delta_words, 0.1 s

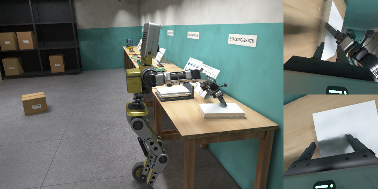R 644 636 1692, 50 86 -10, -6 -8 -99, 104. L 574 578 1808, 27 51 -82, -3 -85 -53, 41. Base. Camera 700, -1 30 95, 100 4 0

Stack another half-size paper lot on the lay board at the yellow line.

R left 1 down 14 near 3 tipaway 0 close 2 L down 4 near 2
